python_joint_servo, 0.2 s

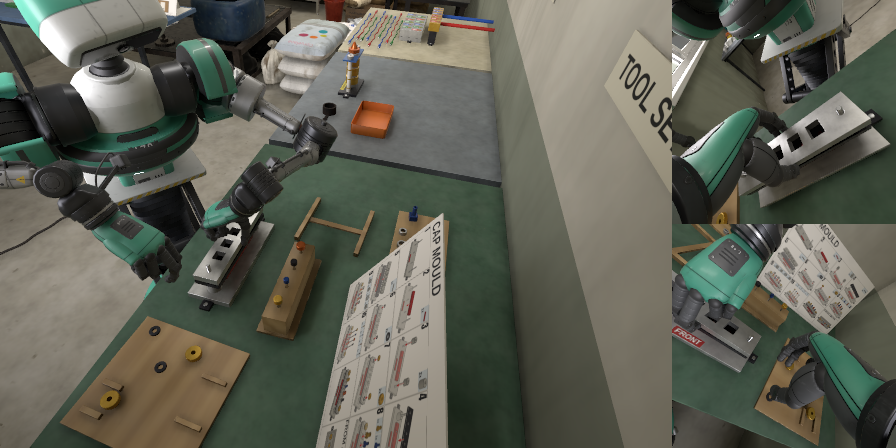R joints 133 56 -119 132 79 -51 43, 427 -88 140, 1 -3 -100, 80 61 -1, 39, tips 15 20 124, 24 73 125, 6 73 125, -10 40 66, -22 39 60. L joints 66 38 -57 107 106 -100 -75, 367 78 77, 1 0 -100, 79 61 0, 50, tips 15 -15 124, 24 -80 126, 6 -80 126, -10 -43 56, -22 -41 51. Torso joints 232. Base. Camera 968 -104 702, -56 46 -70, 60 80 4
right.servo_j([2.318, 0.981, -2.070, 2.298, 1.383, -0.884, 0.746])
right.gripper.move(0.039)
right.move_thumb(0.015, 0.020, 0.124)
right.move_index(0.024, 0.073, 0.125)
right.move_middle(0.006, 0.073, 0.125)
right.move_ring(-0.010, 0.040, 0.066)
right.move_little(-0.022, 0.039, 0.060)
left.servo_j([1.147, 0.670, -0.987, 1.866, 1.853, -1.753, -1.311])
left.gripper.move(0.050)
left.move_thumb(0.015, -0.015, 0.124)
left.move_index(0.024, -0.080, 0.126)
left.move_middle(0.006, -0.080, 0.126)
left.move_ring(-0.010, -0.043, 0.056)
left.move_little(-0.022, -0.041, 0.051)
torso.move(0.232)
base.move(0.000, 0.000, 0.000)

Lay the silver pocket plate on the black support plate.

right.servo_j([2.319, 0.983, -2.070, 2.302, 1.381, -0.884, 0.748])
right.move_middle(0.006, 0.074, 0.125)
right.move_ring(-0.010, 0.041, 0.066)
right.move_little(-0.021, 0.039, 0.059)
left.servo_j([1.142, 0.671, -0.989, 1.868, 1.847, -1.748, -1.312])
left.gripper.move(0.035)
left.move_thumb(0.020, -0.054, 0.113)
left.move_index(0.022, -0.061, 0.122)
left.move_middle(0.005, -0.063, 0.121)
left.move_little(-0.021, -0.041, 0.051)
